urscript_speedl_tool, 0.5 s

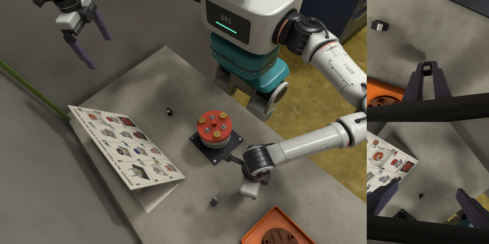R -381 504 606, 0 100 0, 23 0 97, 128. L 93 815 193, 0 100 0, 37 0 93, 18. Base. Camera 866, -14 86 49, 99 16 0

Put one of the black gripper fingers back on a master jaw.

speedl(in_tool([0.000, 0.000, 0.000, 0.00, 0.00, 0.00]), a=5) # right
rq_move(0) # right
speedl(in_tool([0.114, 0.134, -0.147, 0.00, 0.00, 0.00]), a=5) # left
rq_move(255) # left
set_base([0.000, 0.000, 0.000])
